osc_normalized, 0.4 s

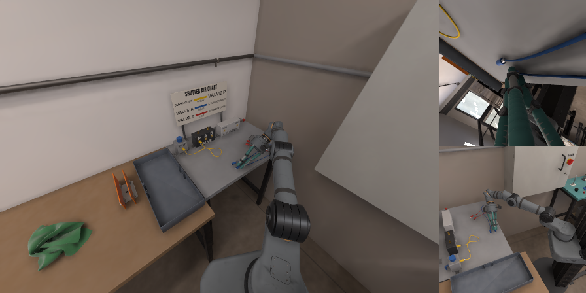R 594 -65 20, -27 74 -61, 20 -58 -79, 16. Head -10 40. Camera 24 154 657, 76 -13 -64, -17 -99 0

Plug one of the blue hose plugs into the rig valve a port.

[0.082, 0.062, 0.214, 0.007, 0.029, -0.155, 1.00, 0.000, 0.000]
